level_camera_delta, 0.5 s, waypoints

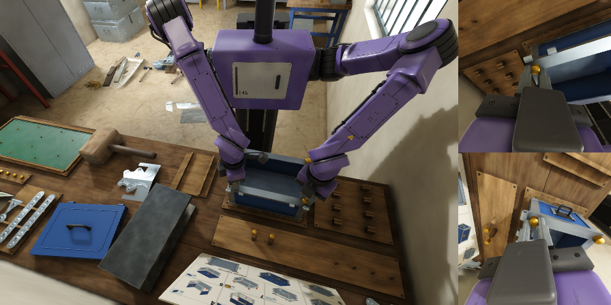R -11 628 368, 0 100 0, -24 0 97, 18. L 218 628 308, 0 100 0, -70 0 71, 18. Base. Camera 765, -3 78 62, 100 4 0

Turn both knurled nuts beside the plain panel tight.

R497500504500434500510 L496500503500434500510 B500500500
